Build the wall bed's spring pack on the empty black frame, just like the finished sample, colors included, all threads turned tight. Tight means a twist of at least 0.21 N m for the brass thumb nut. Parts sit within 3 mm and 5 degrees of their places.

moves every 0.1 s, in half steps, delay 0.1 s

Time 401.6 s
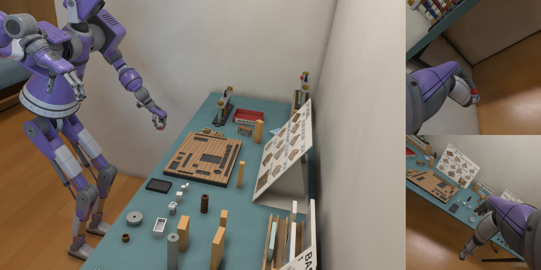C528 R396597497500600500596500474096t515488623i521606624m504606625r487607622e301563516 L448722688500600500400500509006t516468624i515438625m507455562r490457555e376628725

hold
hold
R500498500 Le508494504
Le524484511
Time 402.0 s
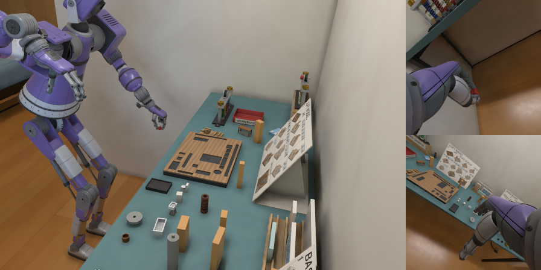C528 R396597497500600500596500474096t515488623i521606624m504606625r487607622e301563516 L448722688500600500400501509006t516468624i515438625m507455562r490457555e376627726

Le539476517
Le545474517
Le544474513
Le544474511
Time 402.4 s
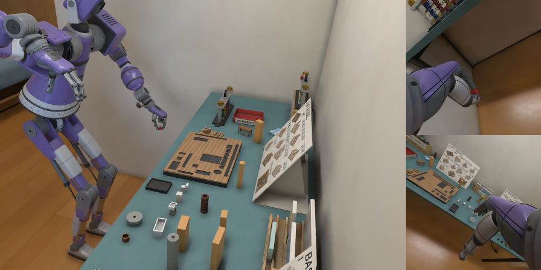C528 R396597497500600500596500474096t515488623i521606624m504606625r487607622e301563516 L448722688501600500400501509006t516468624i515438625m507455562r490457555e384623729

Le544476509
Le542478507
Le542480503
Le538482501
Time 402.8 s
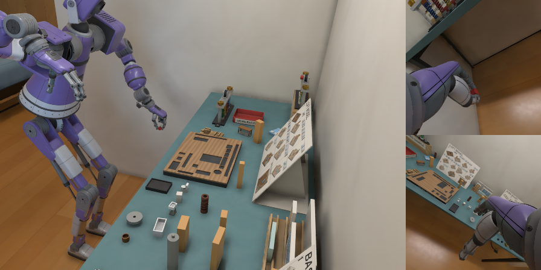C528 R396597497500600500596500474096t515488623i521606624m504606625r487607622e301563516 L448722688501600500400501509006t516468624i515438625m507455562r490457555e393618730

L502494500500504502500
L502488500500510502500
L504474498500518500500
L510462498500528500500
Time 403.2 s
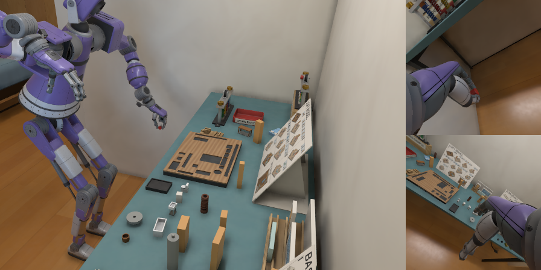C528 R396597497500600500596500474096t515488623i521606624m504606625r487607622e301563516 L449719688500600500401500515006t516468624i515438625m507455562r490457555e397613731

L514448496500538500500
L516440495500544500500
L518434495500548500500
L518434495500548500500
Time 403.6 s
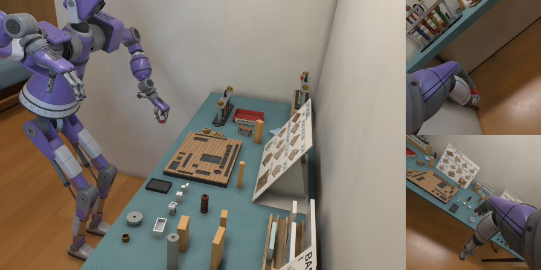C528 R396597497500600500596500474096t515488623i521606624m504606625r487607622e301563516 L452707687500600500410500544006t516468624i515438625m507455562r490457555e403599734

L518434495498548500500
L518432495498548502500
L518434495500548502500
L518434495500548500500
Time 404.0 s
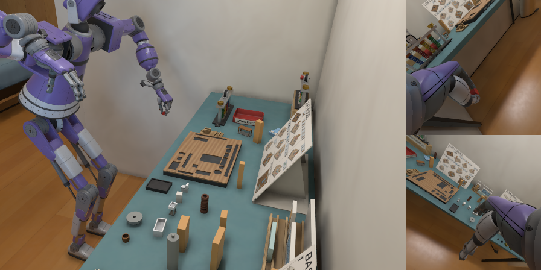C528 R396597497500600500596500474096t515488623i521606624m504606625r487607622e301563516 L455693686500600500431500572006t516468624i515438625m507455562r490457555e408585733

L518434497500548500500
L516434497498548500500
L518434495498548502500
L520432493500548500500
